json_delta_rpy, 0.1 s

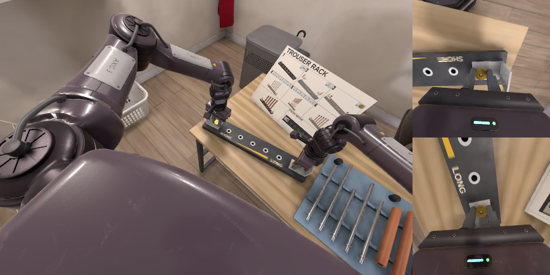R 516 -175 47, 0 0 -100, 99 -16 0, 25. L 530 225 47, 0 0 -100, 15 99 0, 25. Base. Head 31 60. Camera 112 35 693, 43 26 -87, 51 -86 0

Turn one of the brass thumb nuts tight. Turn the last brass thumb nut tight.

{"right": {"rotation": {"roll": -0.1, "pitch": 0.2, "yaw": -12.1}, "grip": 0.00}, "left": {"rotation": {"roll": 0.0, "pitch": 0.1, "yaw": -12.1}, "grip": 0.00}}
